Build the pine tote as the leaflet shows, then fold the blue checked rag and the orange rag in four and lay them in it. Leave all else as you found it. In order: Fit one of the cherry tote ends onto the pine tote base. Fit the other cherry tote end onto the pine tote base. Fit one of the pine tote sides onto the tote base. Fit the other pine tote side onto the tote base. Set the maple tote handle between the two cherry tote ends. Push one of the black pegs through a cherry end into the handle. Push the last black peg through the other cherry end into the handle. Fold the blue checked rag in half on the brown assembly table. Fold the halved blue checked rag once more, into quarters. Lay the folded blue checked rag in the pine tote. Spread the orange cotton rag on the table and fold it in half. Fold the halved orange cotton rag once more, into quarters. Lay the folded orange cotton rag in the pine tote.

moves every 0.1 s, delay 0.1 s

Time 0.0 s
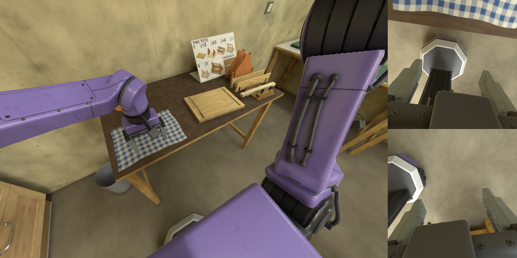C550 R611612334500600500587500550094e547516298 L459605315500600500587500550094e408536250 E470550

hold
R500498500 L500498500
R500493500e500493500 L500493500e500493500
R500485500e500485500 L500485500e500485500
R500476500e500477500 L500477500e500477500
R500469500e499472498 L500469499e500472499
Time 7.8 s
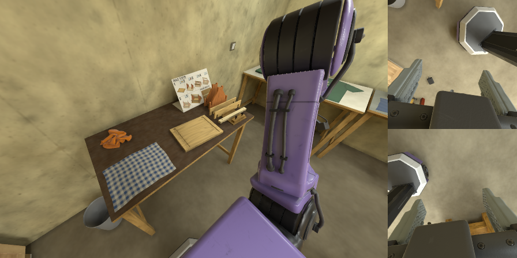C544 R595614348500600500579500562094e537518304 L384615229513599507596490475094e394584146 E462544

L475502476492495513500
L484501484495497508500
L491500491497498505500
hold
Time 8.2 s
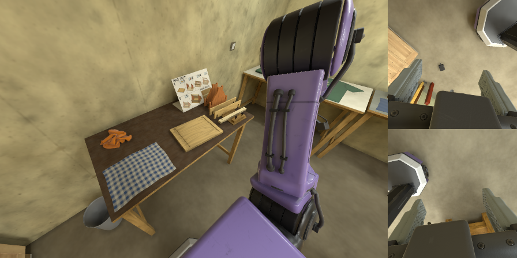C544 R595614348500600500579500562094e537518304 L378616223501600501598499479094e395584145 E462544

hold
hold
hold
B500500496
B500500489
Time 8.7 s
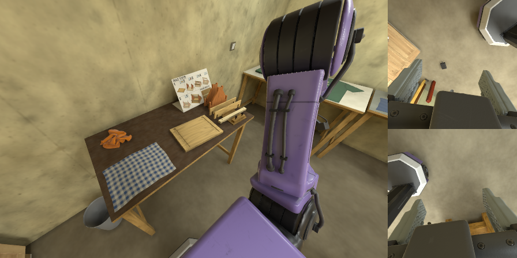C544 R595614348500600500579500562094e537518304 L377616223500600500598500480094e395584144 E462544

B500500479
R501500500 L501500501 B500500469
B500500460
B500500452
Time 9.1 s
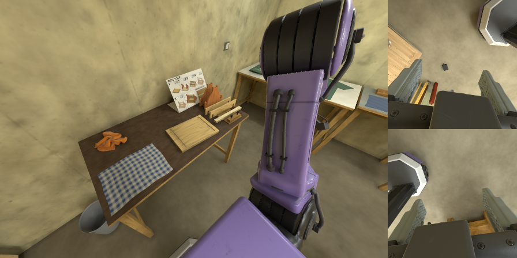C544 R595614348500600500579500562094e538518304 L377616223500600500598500480094e395584146 E462544

R501500499 B500500444
R501500499 L500500501 B500500437
B500500431
B500500426
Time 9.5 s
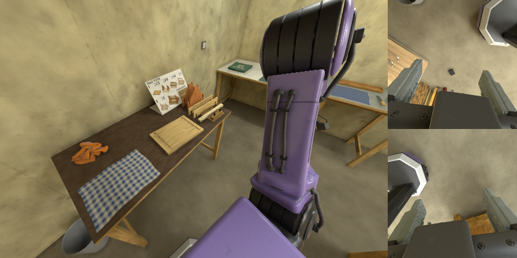C544 R595614348500600500579500562094e539518303 L377616223500600500598500480094e394584147 E462544

R501500500 B500500420
B500500416
B500500414
R501500499 L501499500 B500500412
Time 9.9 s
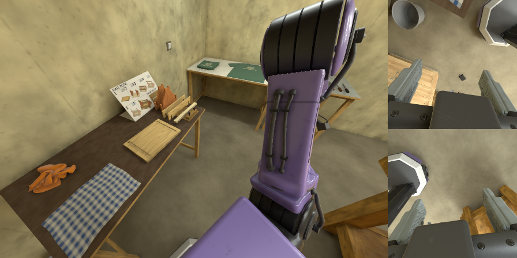C544 R595614348500600500579500562094e540518303 L377616223500600500598500480094e393584148 E462544

B500500411
B500500411
L500500500 B500500413
B500500415
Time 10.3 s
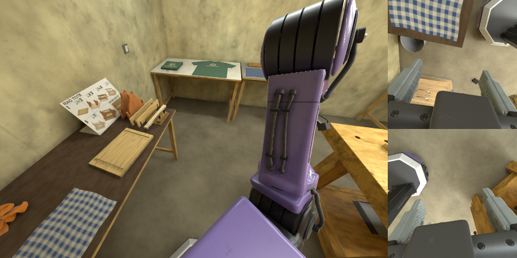C544 R595614348500600500579500562094e540518303 L377616223500600500598500480094e393584148 E462544

R500500500 B500500418
B500500423
B500500428
B500500434
